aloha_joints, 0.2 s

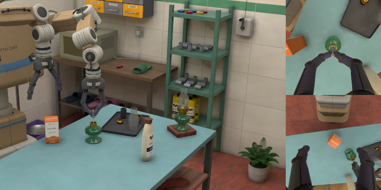R joints 118 -14 -96 78 -84 27 91, 346 15 948, 0 0 -100, 0 100 0, 126, tips 0 -74 146, 0 74 147. L joints 109 2 -119 63 -72 27 21, 485 144 869, 0 0 -100, 64 76 0, 5, tips 0 9 145, 0 -12 146. Torso joints 425. Base. Camera 1715 -988 1542, -61 71 -34, 75 66 3
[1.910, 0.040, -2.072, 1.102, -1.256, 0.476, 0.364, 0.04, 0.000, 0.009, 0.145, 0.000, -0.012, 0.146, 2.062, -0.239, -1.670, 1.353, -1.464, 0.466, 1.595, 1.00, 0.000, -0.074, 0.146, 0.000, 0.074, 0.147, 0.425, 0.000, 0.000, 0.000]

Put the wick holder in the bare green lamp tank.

[1.908, 0.039, -2.075, 1.097, -1.255, 0.478, 0.361, 0.00, 0.000, -0.005, 0.138, 0.000, 0.011, 0.135, 2.062, -0.239, -1.670, 1.353, -1.464, 0.466, 1.595, 1.00, 0.000, -0.074, 0.146, 0.000, 0.074, 0.147, 0.425, 0.000, 0.000, 0.000]
